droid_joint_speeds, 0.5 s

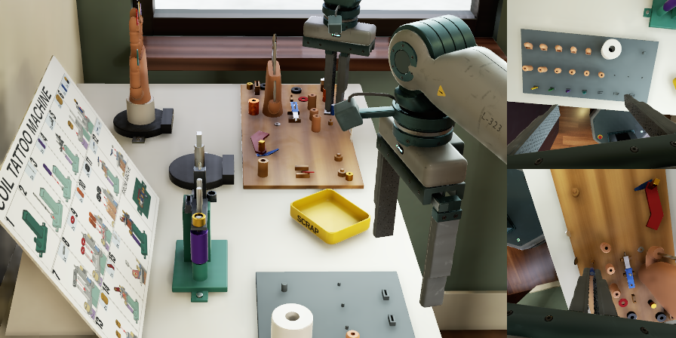R joints 51 87 -80 126 70 -68 -12, 370 -481 45, 0 0 -100, 81 -59 0, 8. L joints 73 42 -73 118 81 -101 73, 528 194 178, 0 0 -100, 0 -100 0, 128. Torso joints 753. Base. Camera 914 925 767, -23 -83 -50, -97 25 1

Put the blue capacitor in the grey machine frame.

[0.10, -0.18, 0.12, 0.03, 0.06, -0.25, 0.36, 1.00, 0.00, 0.00, 0.00, 0.00, 0.00, 0.00, 0.00, 0.00, 0.000, 0.000, 0.000, 0.000]
